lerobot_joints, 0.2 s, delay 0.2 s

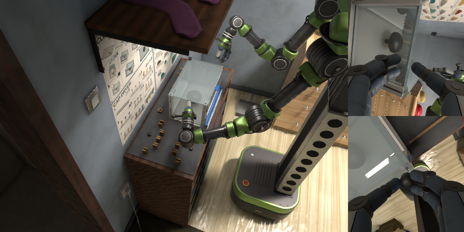R joints 1 12 115 35 -102 134, 528 -170 1089, -1 0 -100, -50 -87 0, 12, tips 0 -16 145, 12 14 146, -12 13 146. L joints 28 24 55 104 -104 80, 605 239 1041, 27 -87 -41, 10 -40 91, 16, tips 0 17 145, 12 -16 147, -12 -16 146. Torso joints 759. Base. Camera 327 1165 2105, 24 -60 -76, -93 -36 0
{"right_j1.pos": 1.4, "right_j2.pos": 11.6, "right_j3.pos": 114.8, "right_j4.pos": 35.2, "right_j5.pos": -102.1, "right_j6.pos": 133.7, "right_grip.pos": 10, "right_thumb_x.pos": 0.0, "right_thumb_y.pos": -15.6, "right_thumb_z.pos": 145.2, "right_index_x.pos": 11.5, "right_index_y.pos": 14.4, "right_index_z.pos": 146.4, "right_middle_x.pos": -11.5, "right_middle_y.pos": 13.2, "right_middle_z.pos": 146.4, "left_j1.pos": 27.9, "left_j2.pos": 24.0, "left_j3.pos": 54.7, "left_j4.pos": 103.7, "left_j5.pos": -104.2, "left_j6.pos": 80.4, "left_grip.pos": 12, "left_thumb_x.pos": 0.0, "left_thumb_y.pos": 16.9, "left_thumb_z.pos": 145.0, "left_index_x.pos": 11.5, "left_index_y.pos": -15.8, "left_index_z.pos": 146.6, "left_middle_x.pos": -11.5, "left_middle_y.pos": -15.9, "left_middle_z.pos": 146.5, "t1.pos": 759.0, "forward.pos": 0.0, "left.pos": 0.0, "turn_left.pos": 0.0}

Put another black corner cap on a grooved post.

{"right_j1.pos": 1.6, "right_j2.pos": 10.0, "right_j3.pos": 112.2, "right_j4.pos": 34.8, "right_j5.pos": -98.8, "right_j6.pos": 131.1, "right_grip.pos": 0, "right_thumb_x.pos": 0.0, "right_thumb_y.pos": -7.9, "right_thumb_z.pos": 142.5, "right_index_x.pos": 11.5, "right_index_y.pos": 8.5, "right_index_z.pos": 144.4, "right_middle_x.pos": -11.5, "right_middle_y.pos": 6.7, "right_middle_z.pos": 143.9, "left_j1.pos": 27.9, "left_j2.pos": 24.0, "left_j3.pos": 54.6, "left_j4.pos": 103.7, "left_j5.pos": -104.2, "left_j6.pos": 80.4, "left_grip.pos": 12, "left_thumb_x.pos": 0.0, "left_thumb_y.pos": 16.9, "left_thumb_z.pos": 144.9, "left_index_x.pos": 11.5, "left_index_y.pos": -15.5, "left_index_z.pos": 146.5, "left_middle_x.pos": -11.5, "left_middle_y.pos": -16.0, "left_middle_z.pos": 146.3, "t1.pos": 759.0, "forward.pos": 0.0, "left.pos": 0.2, "turn_left.pos": 0.0}
